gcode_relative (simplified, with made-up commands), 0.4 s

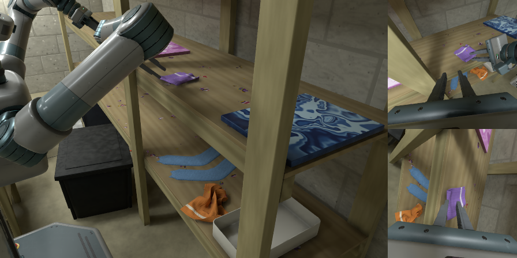R 590 -25 523, 75 10 -65, 65 -3 76, 24. L 490 156 628, 70 -31 -65, -40 -92 0, 36. Base. Camera 66 -1037 878, 49 73 -47, 83 -56 0

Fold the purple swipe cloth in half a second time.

T1 G91 G1 X34.3 Y-7.7 Z28.5 A-5.3 B9.5 C-5.8 S23.6
T2 G91 G1 X0.0 Y-0.2 Z0.0
